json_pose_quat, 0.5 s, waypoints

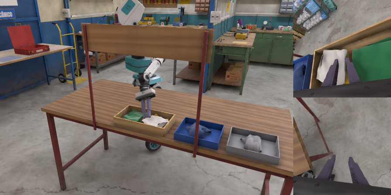R 468 -297 895, 21 6 -98, 2 -100 -6, 44. L 477 859 856, 31 62 -72, 50 -75 -43, 24. Base. Camera 1156 1944 1523, -49 -78 -39, -85 53 0
{"right": {"position": [0.468, -0.297, 0.895], "rotation": [0.029, -0.994, -0.006, -0.105], "gripper": 0.044}, "left": {"position": [0.477, 0.859, 0.856], "rotation": [0.292, -0.905, -0.201, -0.237], "gripper": 0.024}, "base": [0.000, 0.000, 0.000]}

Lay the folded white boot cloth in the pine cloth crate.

{"right": {"rotation": [0.029, -0.994, -0.007, -0.105]}, "left": {"position": [0.481, 0.841, 0.881]}}
